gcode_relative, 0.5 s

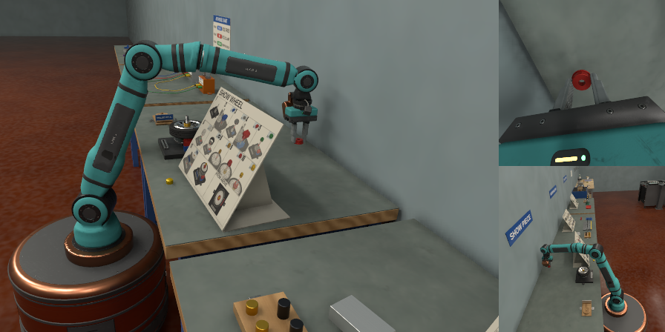R 715 417 53, 0 0 -100, -68 -73 0, 32. Base. Camera 1177 -897 535, -41 82 -40, 88 47 4

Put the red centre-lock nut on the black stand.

G91 G1 X-74.8 Y-42.0 Z67.8 A0.2 B-0.2 C3.8 S21.4
